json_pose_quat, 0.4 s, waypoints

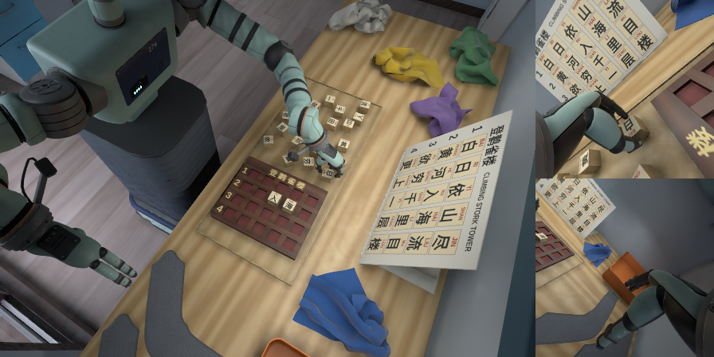R 419 -425 1083, 0 0 -100, 100 -1 0, 81, tips 13 -10 103, 18 89 104, 3 90 105. L 646 71 798, 0 0 -100, -99 -13 0, 23, tips 13 -15 104, 13 -64 106, 6 -37 62. Base. Camera 710 -408 1580, -24 42 -87, 88 48 -1
{"right": {"position": [0.419, -0.425, 1.083], "rotation": [0.001, 0.710, 0.704, 0.000], "gripper": 0.081, "thumb": [0.013, -0.010, 0.103], "index": [0.018, 0.089, 0.104], "middle": [0.003, 0.090, 0.105]}, "left": {"position": [0.646, 0.071, 0.798], "rotation": [0.001, -0.752, 0.659, 0.000], "gripper": 0.023, "thumb": [0.013, -0.015, 0.104], "index": [0.013, -0.064, 0.106], "middle": [0.006, -0.037, 0.062]}, "base": [0.000, 0.000, 0.000]}

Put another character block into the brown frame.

{"right": {"position": [0.418, -0.425, 1.083]}, "left": {"position": [0.646, 0.071, 0.797], "gripper": 0.015, "thumb": [0.013, -0.020, 0.104], "index": [0.013, -0.058, 0.106]}}
